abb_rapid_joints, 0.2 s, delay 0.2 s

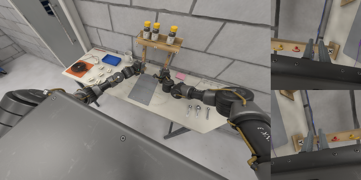R joints 73 1 -123 68 22 -44 13, 715 87 952, 87 43 -24, 26 1 97, 16. L joints 24 29 -32 91 -4 -24 -47, 709 240 952, 93 -27 -24, -26 -1 -97, 16. Torso joints 802. Base. Camera 115 32 1486, 50 25 -83, 44 -90 0
T_ROB_R: MoveAbsJ [73.1,1.4,-122.7,68.2,21.8,-43.6,13.3], vmax, fine, tool0;
T_ROB_R: g_MoveTo 15.8;
T_ROB_L: MoveAbsJ [24.3,29.0,-31.5,90.9,-3.8,-24.4,-47.3], vmax, fine, tool0;
T_ROB_L: g_MoveTo 15.9;
Set_torso [802.3];
Set_base [0.0,0.0,0.0];

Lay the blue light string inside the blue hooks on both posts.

T_ROB_R: MoveAbsJ [72.0,-0.7,-121.5,62.3,19.8,-40.0,14.6], vmax, fine, tool0;
T_ROB_R: g_MoveTo 11.8;
T_ROB_L: MoveAbsJ [26.6,27.3,-32.1,86.6,-4.0,-22.8,-47.9], vmax, fine, tool0;
T_ROB_L: g_MoveTo 11.9;
Set_base [-0.2,0.0,0.0];
